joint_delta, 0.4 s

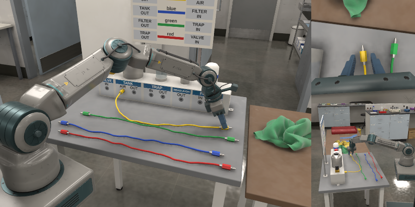R joints -3 72 -57 65 52 46 16, 710 -332 872, 19 -37 -91, -89 -46 0, 36. Torso joints 530. Base. Camera -237 -601 1450, 75 48 -46, 54 -84 1

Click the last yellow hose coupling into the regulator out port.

R507512510493501489503500 B500500500
